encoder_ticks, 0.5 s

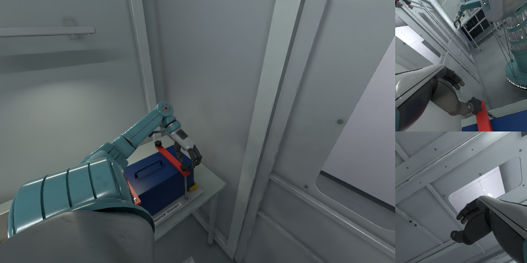R joints -12 30 23 131 15 -57 5, 432 -444 1027, 43 -31 -85, 89 -2 46, 30, tips 15 24 124, 21 69 125, 4 69 125. L joints 2 58 26 74 98 -101 -85, 336 523 984, 3 -13 -99, -39 91 -13, 47, tips 15 -16 124, 21 -78 126, 4 -78 125. Torso joints 384. Base. Head 57 33. Camera 92 75 1461, 46 70 -54, 84 -54 0
1908,2388,2306,3542,2223,1403,2108,30,15,24,124,21,69,125,4,69,125,2072,2705,2339,2894,3159,898,1078,47,15,-16,124,21,-78,126,4,-78,125,384,0,0,2048,2697,2423

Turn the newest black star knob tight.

1908,2387,2306,3542,2223,1404,2108,30,15,24,124,21,69,125,5,68,125,2158,2720,2251,2729,3273,856,1020,48,15,-16,124,21,-78,126,4,-78,125,384,0,0,2048,2697,2423
